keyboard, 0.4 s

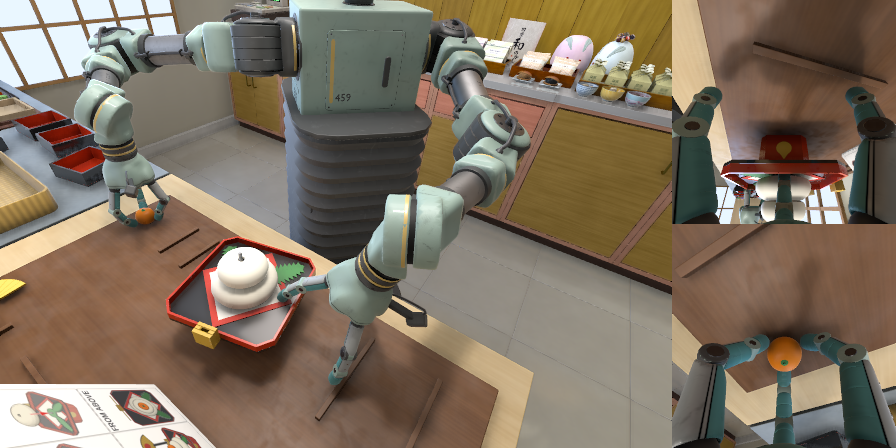R -414 484 603, 0 100 0, -100 0 1, 42, tips 0 -28 147, 26 15 147, -25 15 147. L 11 453 310, -36 92 13, 15 19 -97, 142, tips 0 82 147, 71 -41 147, -71 -41 147. Base. Camera 515, 3 63 78, 100 -5 0

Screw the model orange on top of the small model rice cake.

R> x19 thumb 0 5 -2 index -6 -4 -3 middle 7 -4 -2
